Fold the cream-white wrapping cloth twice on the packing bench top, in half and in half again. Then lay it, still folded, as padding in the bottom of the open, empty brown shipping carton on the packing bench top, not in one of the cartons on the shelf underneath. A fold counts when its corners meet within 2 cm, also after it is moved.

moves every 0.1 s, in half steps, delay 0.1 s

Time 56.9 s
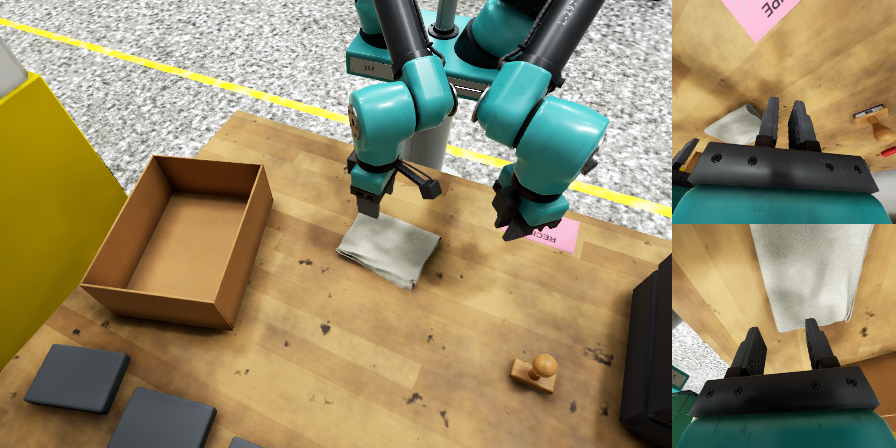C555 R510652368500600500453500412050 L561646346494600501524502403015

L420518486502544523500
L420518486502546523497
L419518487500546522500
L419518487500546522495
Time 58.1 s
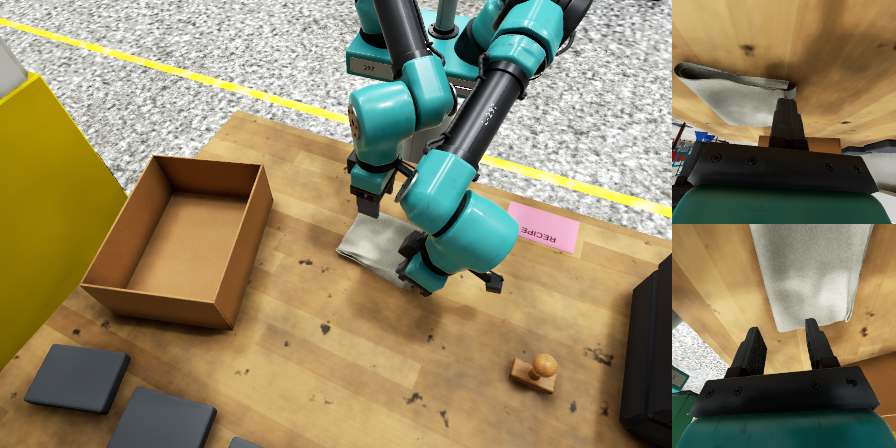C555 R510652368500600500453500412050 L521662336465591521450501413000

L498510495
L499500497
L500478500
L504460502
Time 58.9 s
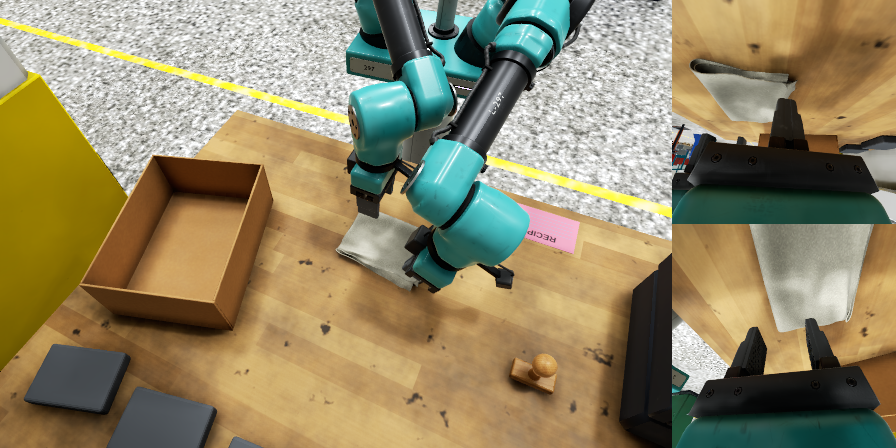C555 R510652368500600500453500412050 L525656335468593519451500413000

L575480519492494485500
L579480521493496483500
L583480521493496483500
L585480522491494482500
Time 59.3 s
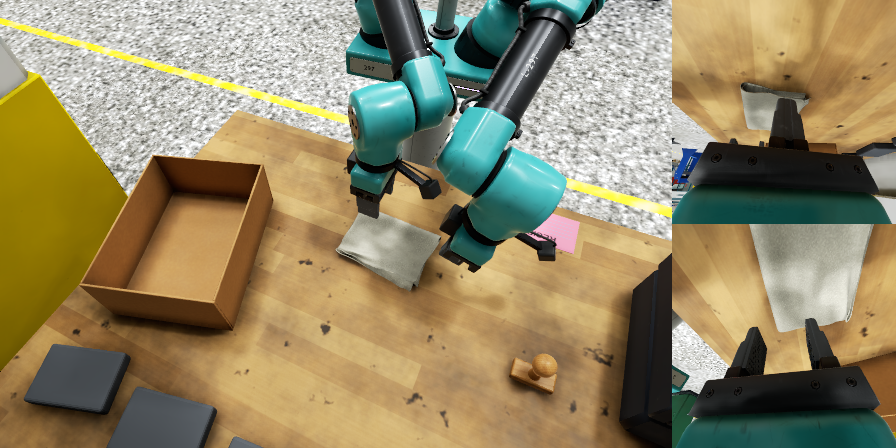C555 R510652368500600500453500412050 L541651340478597512454500411000

L590478522491494482500
L591476522492494480500
L596474522490494480500
L591476522490494480500
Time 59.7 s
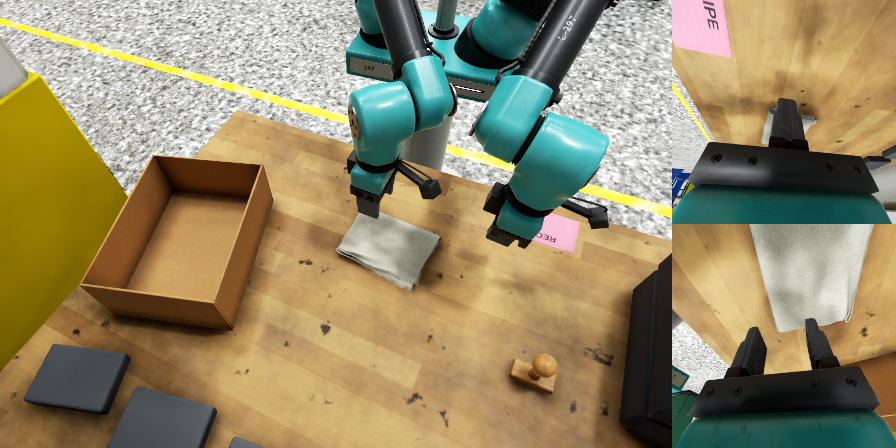C555 R510652368500600500453500412050 L561647345490599505458500409000

L559484516
L519496507498498495500
hold
hold
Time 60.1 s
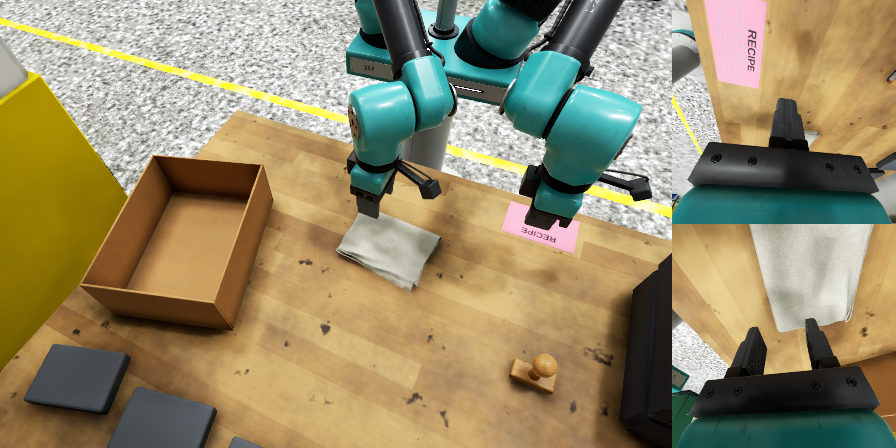C555 R510652368500600500453500412050 L573643348500600500461500408000

R525514490500502500500 L517482515
R548528479 L534462535
R553540477 L546452542
R538544481500502500500 L542456543
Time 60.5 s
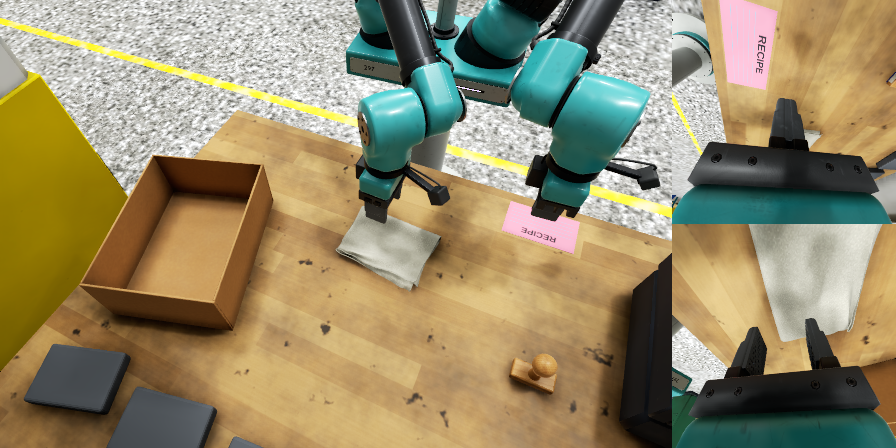C555 R515655366500600500452500412050 L577639352500600500461500408000

R522546491 L527472527
R508542497
R498534499
R498526499
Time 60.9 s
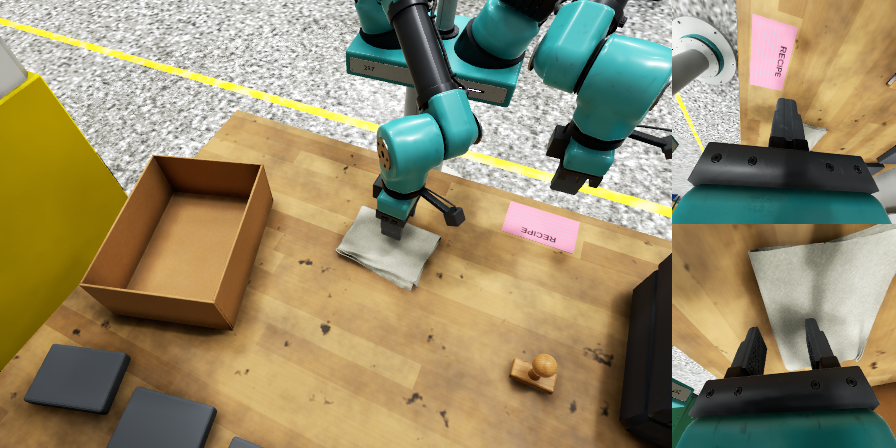C555 R521665364500600501452501413050 L583633357500600500461500408000

R495516496
R495508491500500500489
R493508488
R492508489500500500476 L500500500
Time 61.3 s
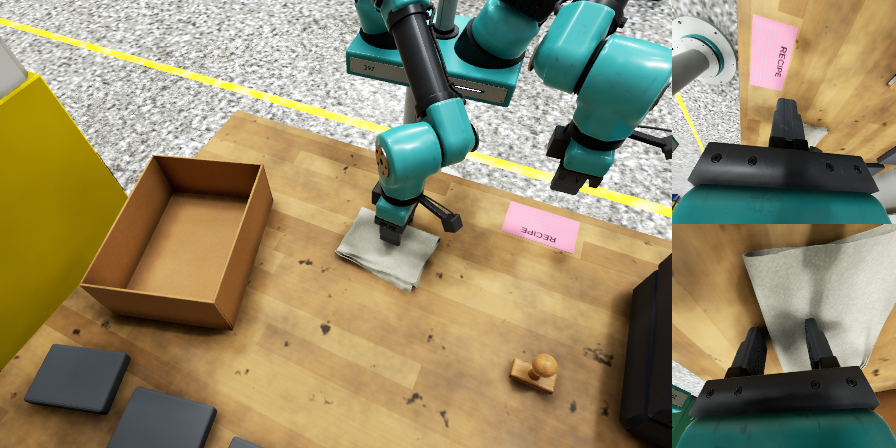C555 R520667363500600500452500413049 L583633357500600500461500408000

R494508490
R494508490503500499490
R494508490503500499490
R495508491502500501490
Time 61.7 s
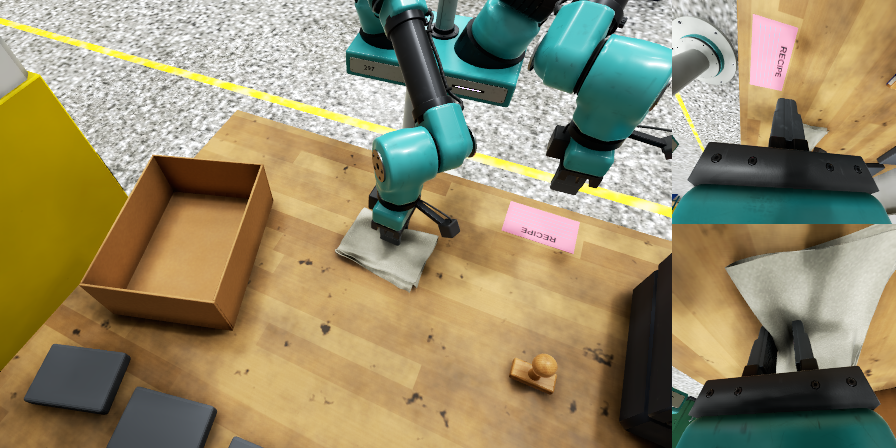C555 R518667360500600499451499413022 L583633357500600500461500408000

R497508496502500501492
R500508500501500498493
R500508500501500498495
hold
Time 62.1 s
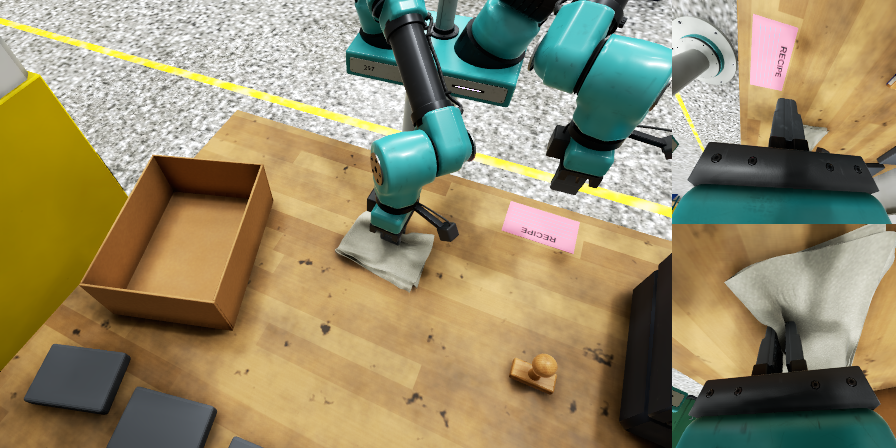C555 R518667359500600500451500413008 L583633357500600500461500408000

hold
R496484494
R493456488
R489432486
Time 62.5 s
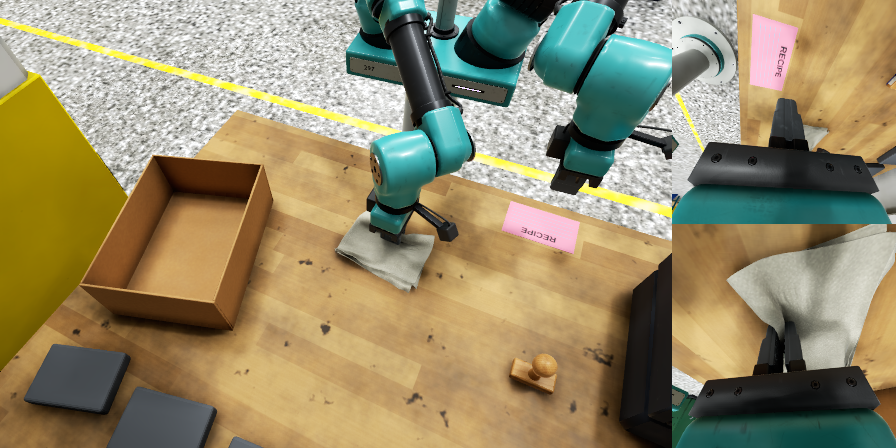C555 R517666358500600500451500413006 L583633357500600500461500408000

R485420486
R472412493500496500500
R459408502500492500500
R446410509500492500500
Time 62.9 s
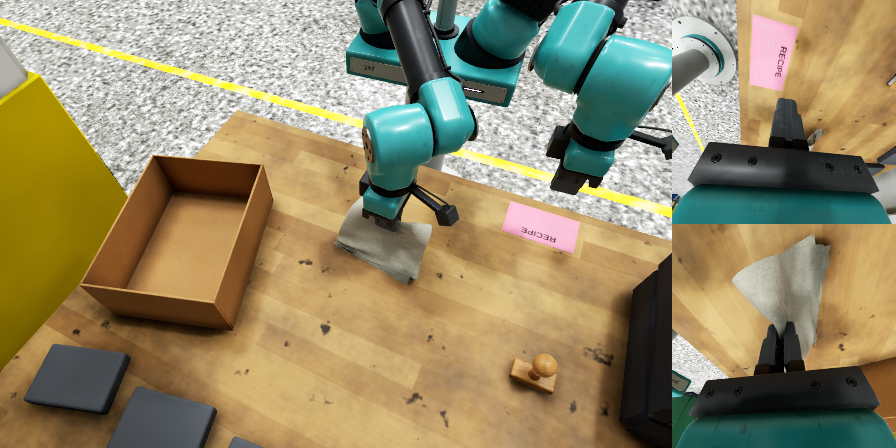C555 R514649356500600500452500412005 L583633357500600500461500408000

R438414517500492500500
R435418519500490500500
R434418521500490500500
R432422520500490500500
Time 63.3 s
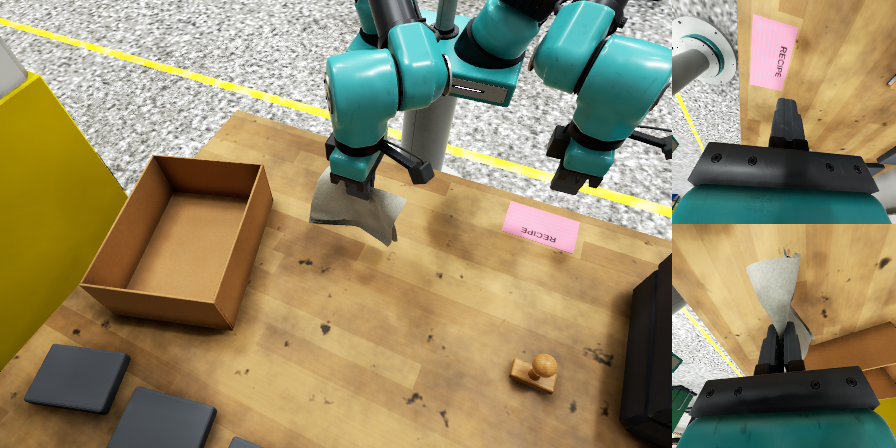C555 R501630359500600500459500409005 L583633357500600500461500408000

R427428522500490500500
R417442524502490501500
R409454527500488500500
R404474529500488500500
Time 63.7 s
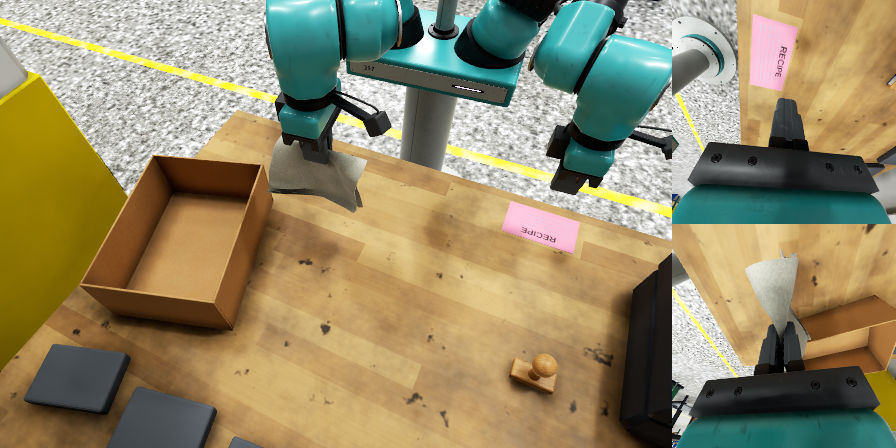C555 R485615364500600500466500406005 L583633357500600500461500408000

R399488529499490502500
R399498529501490503500
R397500530500490500500
R397502528500488500500
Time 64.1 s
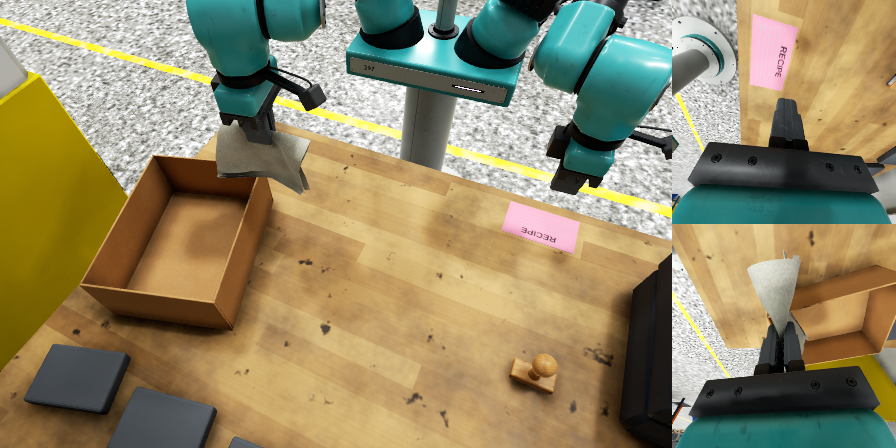C555 R463611370500600500474500404005 L583633357500600500461500408000

R397502530500488500500
R399508529500490500500
R411522528500490500500
R445548522
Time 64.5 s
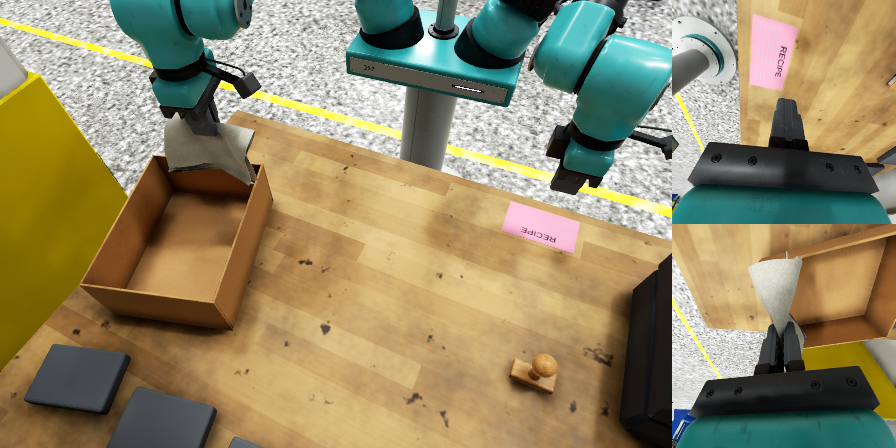C555 R441612376500600500482500402005 L583633357500600500461500408000

R480566515
R496548507
hold
R502500501
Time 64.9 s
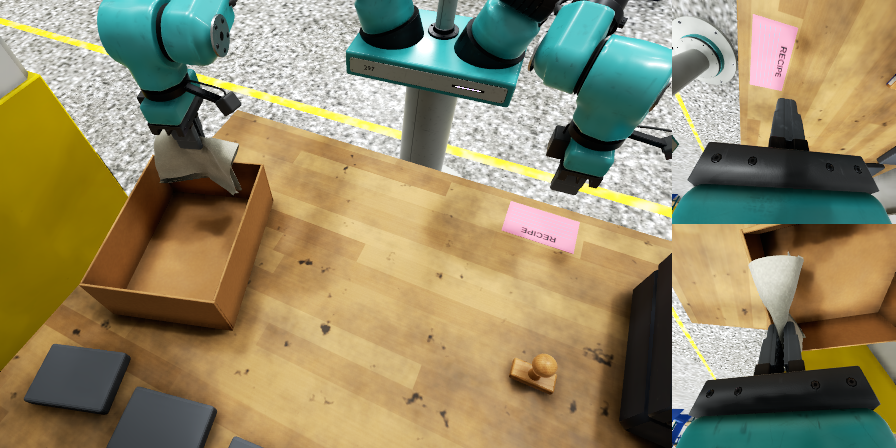C555 R433623380500600500484500401005 L583633357500600500461500408000

hold
hold
hold
hold
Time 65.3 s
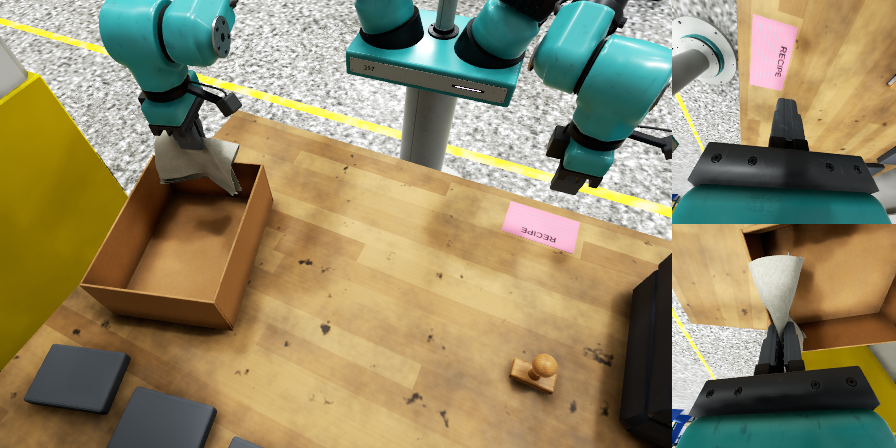C555 R433623380500600500484500401005 L583633357500600500461500408000

hold
hold
hold
hold
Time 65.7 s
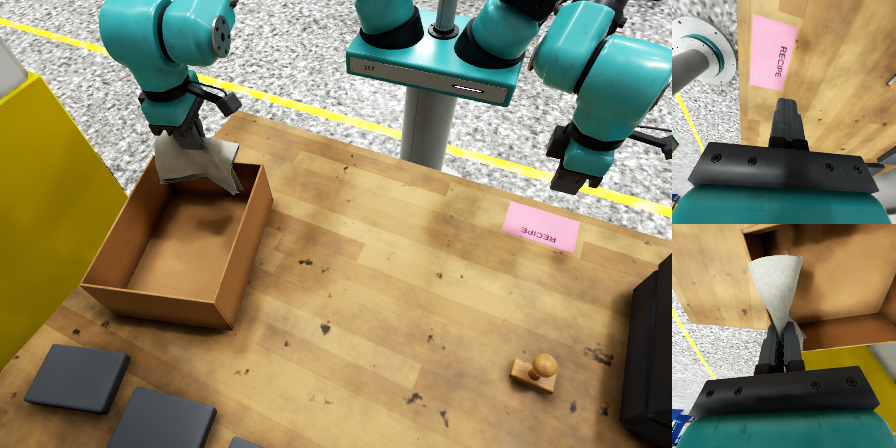C555 R434623380500600500484500401005 L583633357500600500461500408000

hold
hold
hold
hold
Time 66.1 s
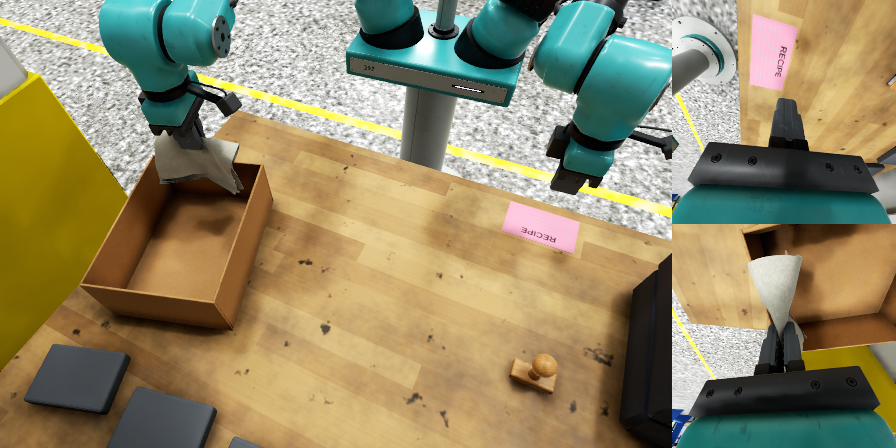C555 R434623380500600500484500401005 L583633357500600500461500408000

hold
hold
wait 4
R500524500507500499500
R500550500514500498500
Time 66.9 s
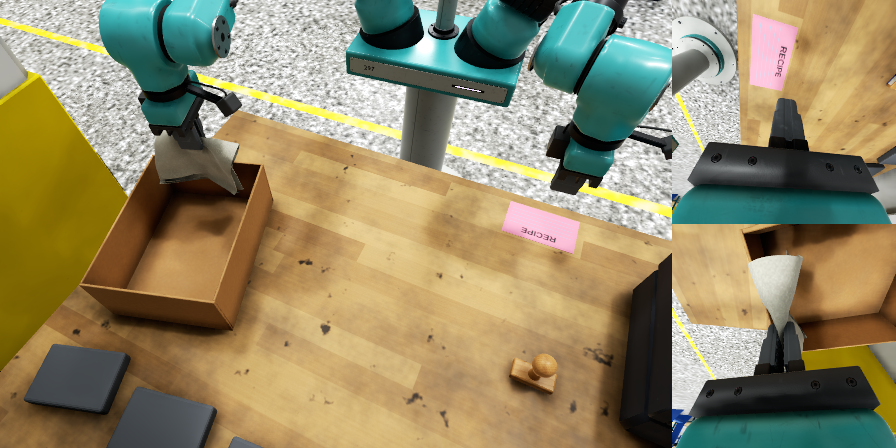C555 R434623380500600500484500401005 L583633357500600500461500408000

R499566502519500498500
R499564502519500498500
R500568500517500497500
R499568497512500497500
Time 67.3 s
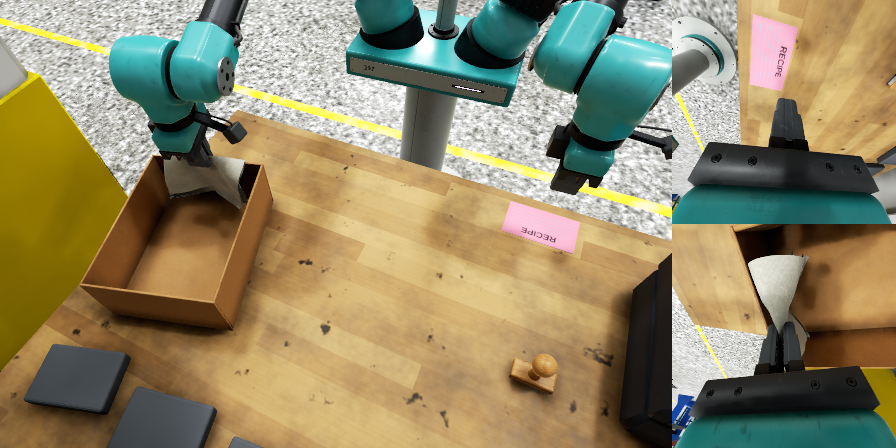C555 R433635380502599512484512402005 L583633357500600500461500408000

R496558485
R495546469497500501500
R494528453488500503500
R491516440479500503500
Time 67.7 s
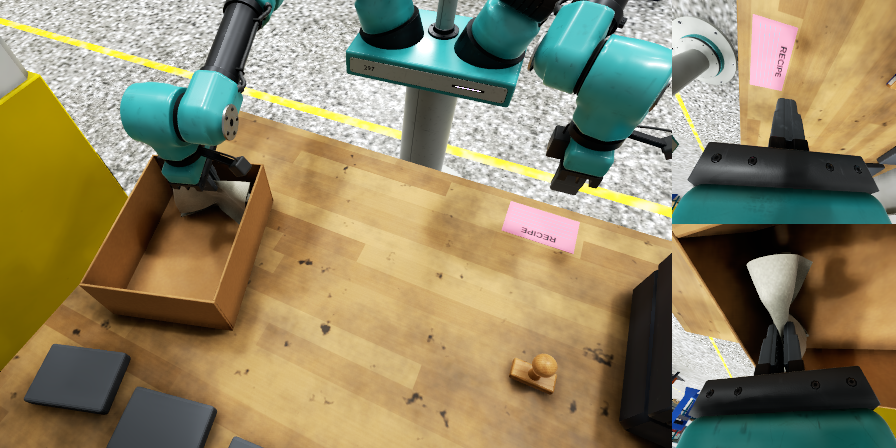C555 R433648376503599517484517403005 L583633357500600500461500408000

R490512435471498504500
R488514434468500507500
R489518437466500506500
R491520445469500505500
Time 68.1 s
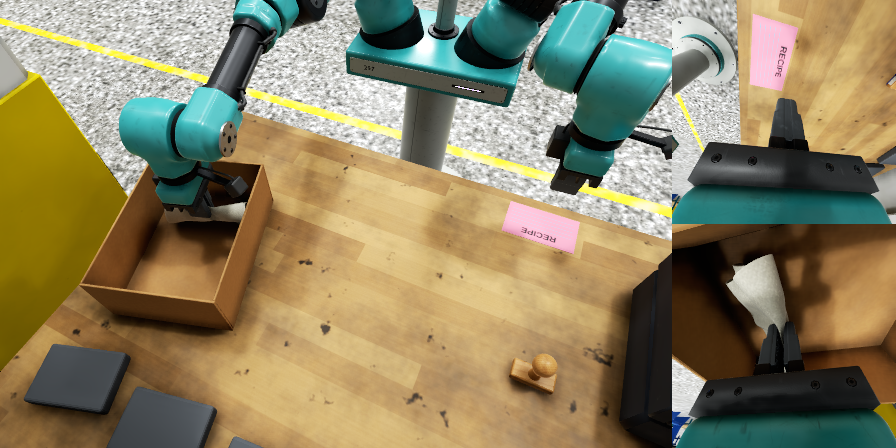C555 R431651365500600501485501401005 L583633357500600500461500408000

R494512466480500504500
hold
hold
hold
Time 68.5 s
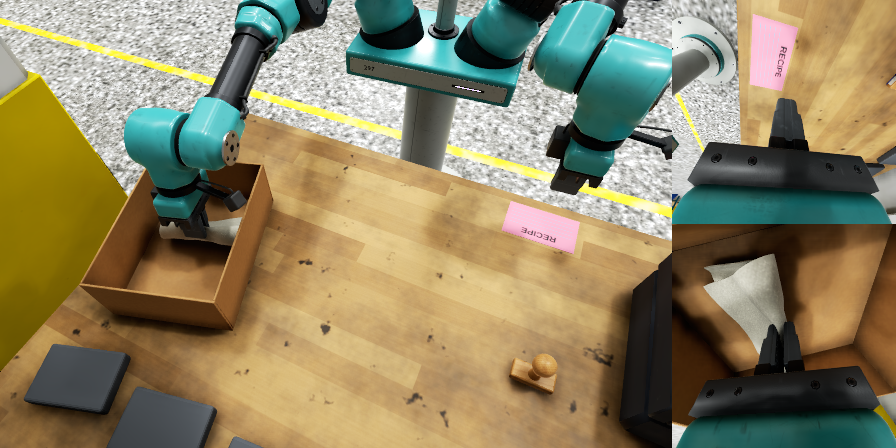C555 R430654355497599483485483403005 L583633357500600500461500408000

hold
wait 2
R496508485493500501500
R494518471488500503500
R495524469486500502500
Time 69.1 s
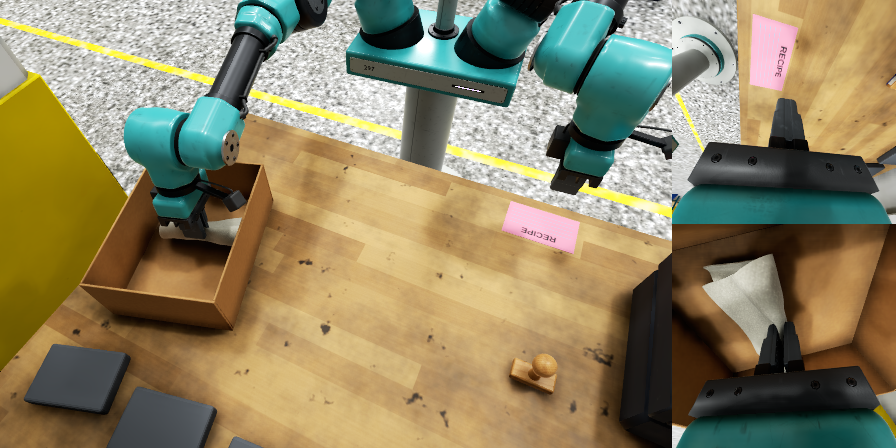C555 R429654354497598481485481403005 L583633357500600500461500408000

R494522471486500502500
R494524477488500501500
R498526481490500502500
R500522487492500503500
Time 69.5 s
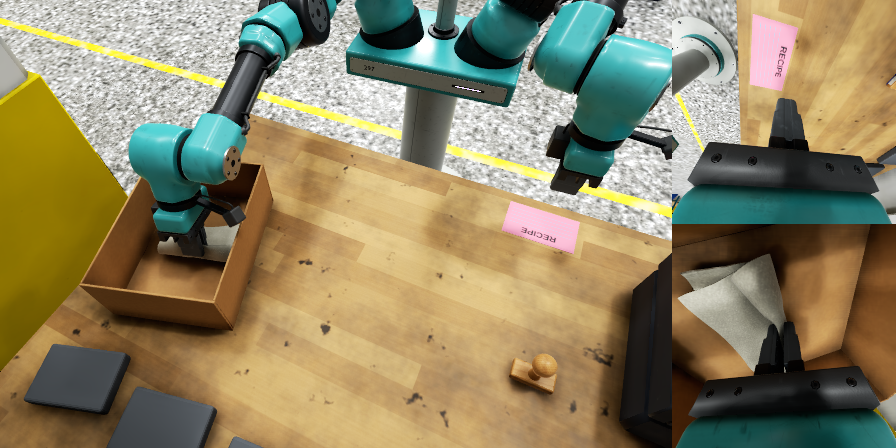C555 R428659348496596472485472405005 L583633357500600500461500408000

R500518491493500501500
R497512496
R498504499
hold
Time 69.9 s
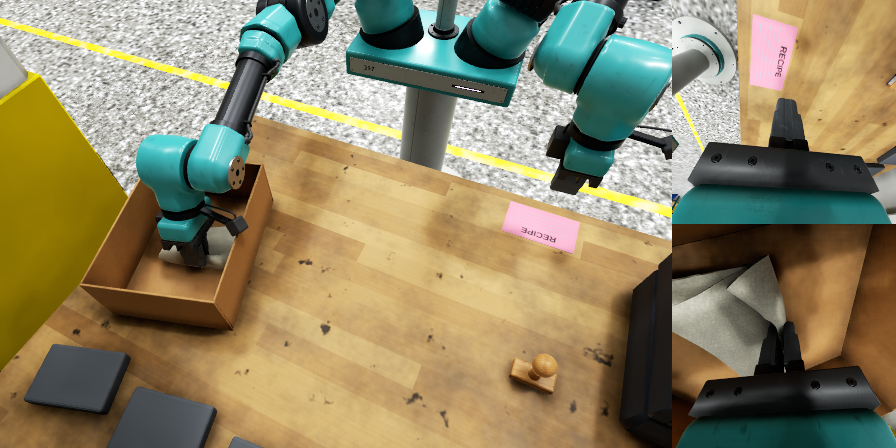C555 R428663346495595468485467407005 L583633357500600500461500408000

hold
R501498498497500501511
R501496494495500502522
R498494490493500501500
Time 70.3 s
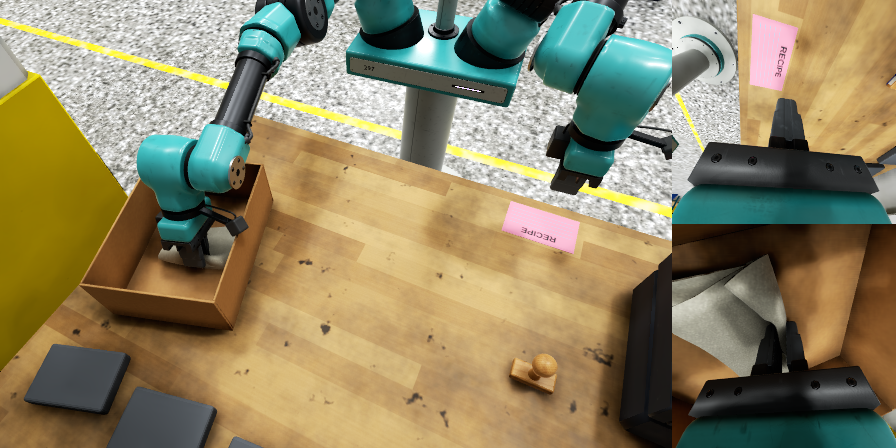C555 R428663346495594467485466407014 L583633357500600500461500408000

R498494490493500501511
R497494492493500501500
R499492493
R500484496497500501500
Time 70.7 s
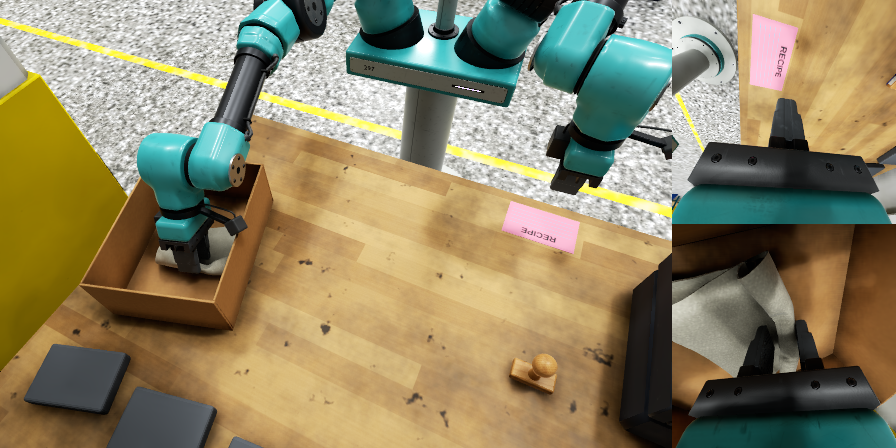C555 R428662344494592462485462409030 L583633357500600500461500408000

R501474498497500501508
R501464503
R503464508503500499514
R507460517510500498500
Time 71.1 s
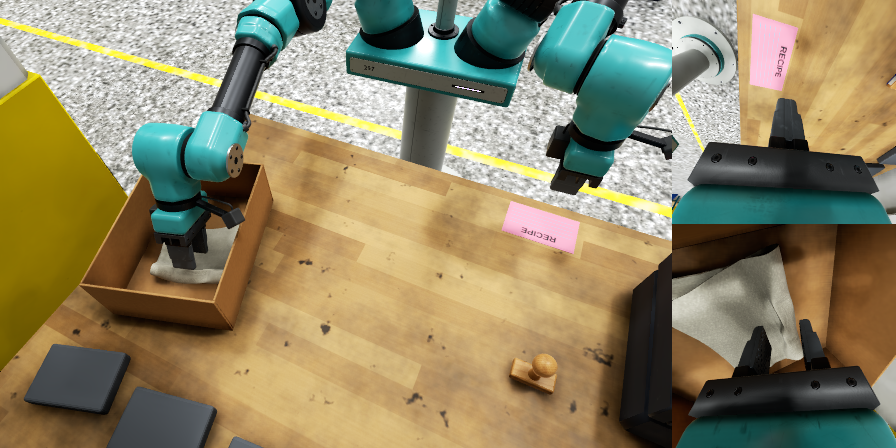C555 R428656344494592461486461409042 L583633357500600500461500408000

R515460525514500498524
R521464535521500497500
R523470540524500496500
R515482525517500497500
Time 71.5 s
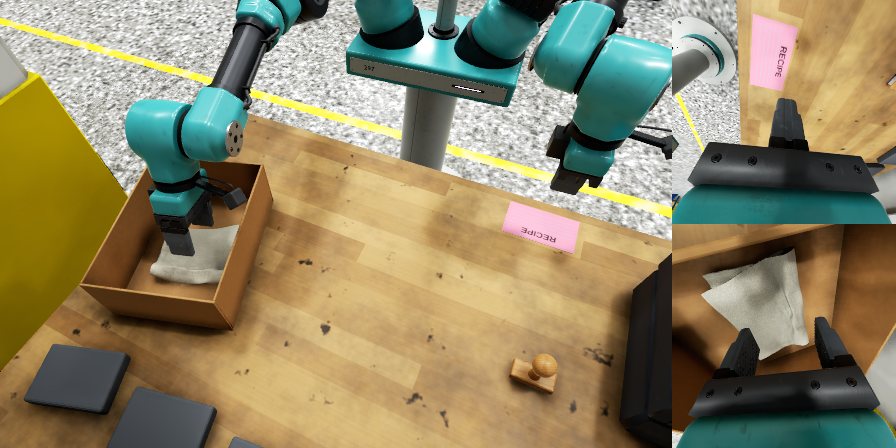C555 R431648350495596473485472405070 L583633357500600500461500408000

R506494510
hold
hold
R504498511504522495497
